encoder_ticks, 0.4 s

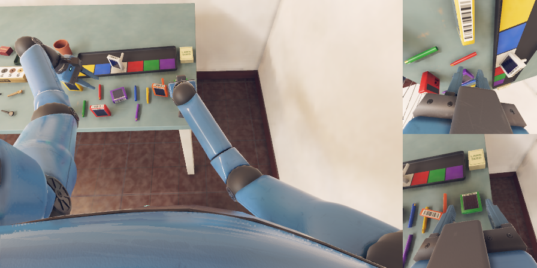R joints -40 29 70 -21 -53 28, 646 173 58, 73 24 -64, 31 -95 0, 73. L joints 41 48 47 27 -98 39, 598 529 65, 24 -39 -89, 93 -17 32, 32. Torso joints 628. Camera 93 10 733, 45 7 -89, 15 -99 0
1596,2372,2846,1812,1449,2361,73,2512,2593,2579,2356,930,2491,32,628

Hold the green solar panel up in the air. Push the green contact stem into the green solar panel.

1596,2373,2846,1812,1449,2361,73,2504,2578,2623,2267,881,2310,32,628
